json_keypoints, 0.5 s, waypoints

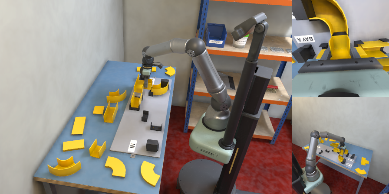R 532 -3 89, 1 0 -100, -34 94 0, 53. Base. Camera -139 1255 980, 39 -72 -58, -87 -49 3
{"arm": {"points": [531.2, -2.8, 209.3, 544.9, -37.2, 89.4, 519.7, 31.8, 89.3]}, "base": [0.0, 0.0, 0.000]}

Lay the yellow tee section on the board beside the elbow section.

{"arm": {"points": [532.7, -2.3, 181.1, 543.1, -33.3, 61.1, 521.7, 29.2, 61.2]}, "base": [-0.5, -0.2, 0.000]}
